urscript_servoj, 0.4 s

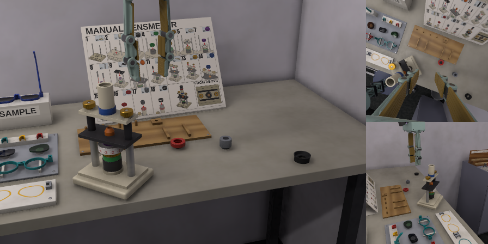R joints -23 37 94 0 50 127, 773 319 246, -2 -1 -100, 97 -24 -2, 57. Torso joints 203. Base. Camera 194 -435 547, 61 67 -42, 74 -67 -1
servoj([-0.4049, 0.6540, 1.6323, 0.0008, 0.8761, 2.2173])
rq_move(172)
set_torso([0.203])
set_base([0.000, 0.000, 0.0000])

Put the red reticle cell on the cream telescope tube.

servoj([-0.3827, 0.8011, 1.5259, -0.0009, 0.8116, 2.3461])
set_base([0.000, 0.000, 0.0002])
